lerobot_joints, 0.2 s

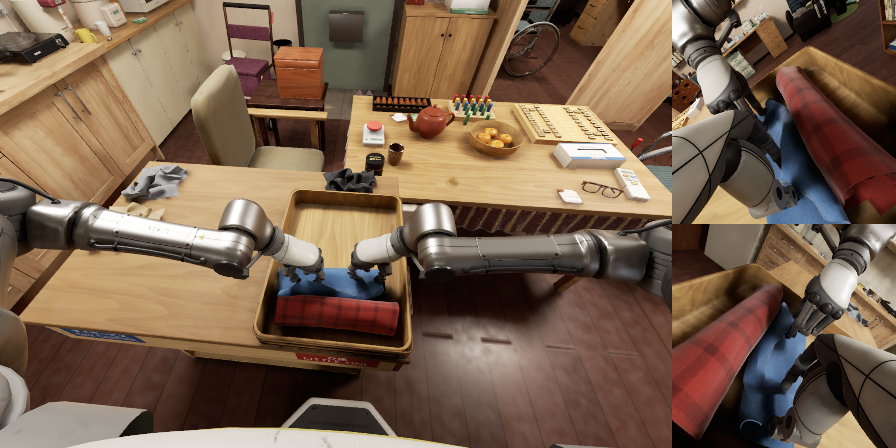R joints 54 51 -83 125 57 -41 2, 463 -49 24, 0 0 -100, 7 100 0, 21, tips 14 25 134, 16 77 135, 7 46 80, -11 43 71. L joints 56 60 -89 130 58 -35 0, 441 98 28, 0 0 -100, -5 100 0, 11, tips 15 -32 134, 16 -71 135, 7 -47 77, -11 -44 68. Torso joints 745. Base. Camera 132 5 638, 63 4 -78, 7 -100 0
{"right_j1.pos": 54.0, "right_j2.pos": 51.4, "right_j3.pos": -83.0, "right_j4.pos": 125.0, "right_j5.pos": 56.9, "right_j6.pos": -40.9, "right_j7.pos": 2.2, "right_grip.pos": 20, "right_thumb_x.pos": 14.3, "right_thumb_y.pos": 24.7, "right_thumb_z.pos": 133.9, "right_index_x.pos": 16.2, "right_index_y.pos": 76.8, "right_index_z.pos": 135.1, "right_middle_x.pos": 7.1, "right_middle_y.pos": 46.4, "right_middle_z.pos": 79.6, "right_ring_x.pos": -10.7, "right_ring_y.pos": 43.4, "right_ring_z.pos": 71.2, "left_j1.pos": 55.9, "left_j2.pos": 59.7, "left_j3.pos": -88.5, "left_j4.pos": 129.8, "left_j5.pos": 57.6, "left_j6.pos": -35.0, "left_j7.pos": -0.2, "left_grip.pos": 11, "left_thumb_x.pos": 15.4, "left_thumb_y.pos": -31.5, "left_thumb_z.pos": 134.0, "left_index_x.pos": 16.3, "left_index_y.pos": -70.8, "left_index_z.pos": 135.0, "left_middle_x.pos": 7.0, "left_middle_y.pos": -46.7, "left_middle_z.pos": 76.9, "left_ring_x.pos": -10.7, "left_ring_y.pos": -43.7, "left_ring_z.pos": 68.2, "t1.pos": 745.2, "forward.pos": 0.0, "left.pos": 0.0, "turn_left.pos": 0.0}

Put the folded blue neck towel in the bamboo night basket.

{"right_j1.pos": 54.0, "right_j2.pos": 51.4, "right_j3.pos": -83.1, "right_j4.pos": 124.9, "right_j5.pos": 57.0, "right_j6.pos": -40.8, "right_j7.pos": 2.0, "right_grip.pos": 20, "right_thumb_x.pos": 14.3, "right_thumb_y.pos": 24.2, "right_thumb_z.pos": 134.2, "right_index_x.pos": 16.1, "right_index_y.pos": 77.2, "right_index_z.pos": 135.1, "right_middle_x.pos": 7.1, "right_middle_y.pos": 46.3, "right_middle_z.pos": 79.4, "right_ring_x.pos": -10.7, "right_ring_y.pos": 43.4, "right_ring_z.pos": 71.2, "left_j1.pos": 55.9, "left_j2.pos": 59.8, "left_j3.pos": -88.5, "left_j4.pos": 129.9, "left_j5.pos": 57.5, "left_j6.pos": -35.2, "left_j7.pos": 0.0, "left_grip.pos": 11, "left_thumb_x.pos": 15.3, "left_thumb_y.pos": -31.9, "left_thumb_z.pos": 133.1, "left_index_x.pos": 16.1, "left_index_y.pos": -70.4, "left_index_z.pos": 134.9, "left_middle_x.pos": 7.1, "left_middle_y.pos": -46.7, "left_middle_z.pos": 78.1, "left_ring_x.pos": -10.7, "left_ring_y.pos": -43.5, "left_ring_z.pos": 69.3, "t1.pos": 745.2, "forward.pos": 0.0, "left.pos": 0.2, "turn_left.pos": 0.0}
